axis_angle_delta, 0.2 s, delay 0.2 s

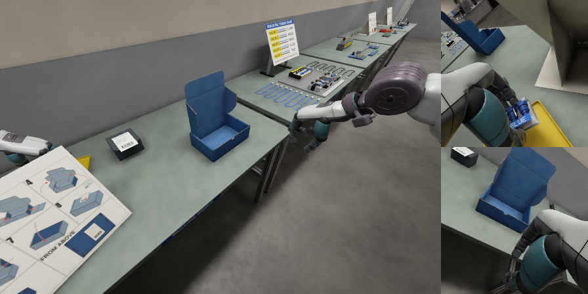R 604 -268 210, -1 0 -100, 80 60 -1, 16, tips 21 33 153, 23 83 155, 9 55 93. L 578 609 107, 1 0 -100, -29 96 0, 45, tips 21 -26 153, 30 -91 155, 6 -92 154. Base. Camera 203 0 584, 72 0 -70, 0 -100 0

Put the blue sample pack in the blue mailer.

right position: 0.0 0.0 0.0; gripper: 1.6; thumb: 0.0 0.0 0.0; index: 0.0 0.0 0.0; middle: 0.0 0.0 -0.1
left position: 0.0 0.0 3.2; rotation: -0.37 0.93 0.04 0.2; gripper: 3.1; thumb: 0.1 -1.0 -0.2; index: 0.0 0.8 -0.2; middle: 0.0 0.3 -0.1
base: 0.0 0.0 0.0
